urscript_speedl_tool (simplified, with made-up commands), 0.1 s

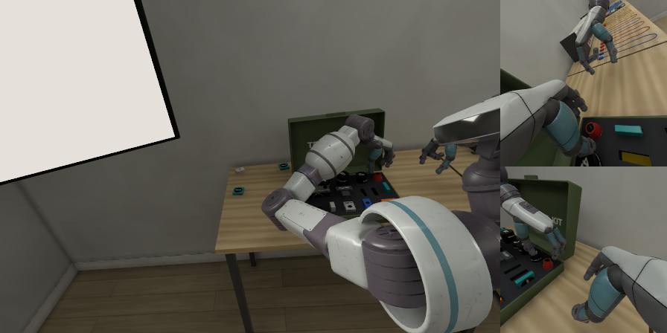R 670 675 987, -43 90 -11, -27 -1 96, 40, tips 22 16 153, 21 99 155, 9 54 93. L 474 681 1031, 0 100 3, -88 2 -47, 64, tips 21 -15 153, 34 -99 154, 9 -99 155. Base. Camera 1601, -7 51 86, 99 14 0

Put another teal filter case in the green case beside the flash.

right: speedl(in_tool([0.000, 0.000, 0.000, 0.00, 0.00, 0.00]), a=5)
right: rq_move(170)
right: set_thumb([0.000, 0.000, 0.000])
right: set_index([0.000, 0.000, 0.000])
right: set_middle([0.000, 0.000, 0.000])
left: speedl(in_tool([0.002, 0.128, -0.092, 0.02, 0.07, -0.17]), a=5)
left: rq_move(94)
left: set_thumb([-0.001, -0.010, 0.000])
left: set_index([0.000, 0.000, 0.000])
left: set_middle([0.000, 0.000, 0.000])
set_base([0.000, 0.000, 0.00])
